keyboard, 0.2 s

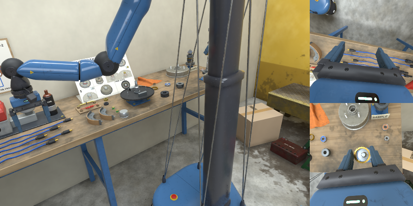R 371 352 1572, -39 82 42, 73 0 69, 49. L -508 388 709, 0 100 0, -79 0 -61, 94. Base. Camera 569, -3 43 90, 100 8 0

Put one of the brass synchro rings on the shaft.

R> d1 f6 w2 e1 x10
